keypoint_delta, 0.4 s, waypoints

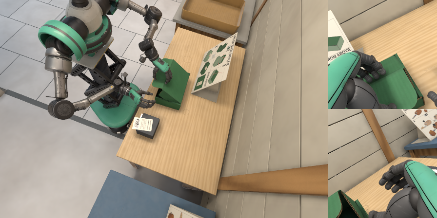R 0 900 487, 94 32 14, 23 -27 -93, 50, tips 15 14 125, 20 79 126, 3 79 125, -12 79 122, -28 79 110. L 49 848 583, -3 96 -26, -95 6 31, 56, tips 15 -11 125, 21 -82 125, 5 -83 125, -13 -83 122, -27 -85 109. Base. Camera 1840, 7 91 42, 100 -8 0

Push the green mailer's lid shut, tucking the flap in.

R536482471453545535495532541t500497500i500504500m500504500r500504499l501506500 L500500500505500499497500502t500500500i500499500m499500501r500500500l500501500 B500500500
